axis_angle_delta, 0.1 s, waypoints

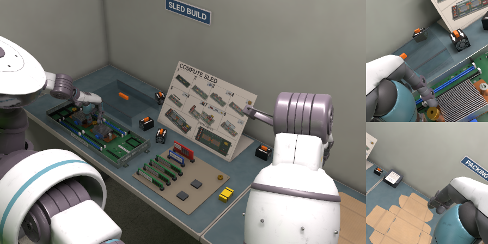R 430 -543 531, 0 0 -100, 100 0 0, 119, tips 21 -14 152, 30 130 154, 6 130 155. L 605 466 57, 1 1 -100, -100 -2 -1, 0, tips 6 -47 153, 36 -72 156, 9 -56 92. Base. Camera -207 -756 1133, 60 52 -60, 67 -75 2

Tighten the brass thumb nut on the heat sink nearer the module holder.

right position: -0.1 -0.2 0.0; rotation: 0.83 -0.56 -0.04 0.3; thumb: 0.0 0.0 0.0; index: 0.0 0.0 0.0
left position: -0.3 -0.8 0.0; rotation: -0.52 0.19 -0.83 1.1; gripper: 0.4; thumb: 0.2 0.7 0.0; index: 0.1 -0.5 -0.1; middle: 0.0 0.0 0.0
base: -0.1 0.0 0.0
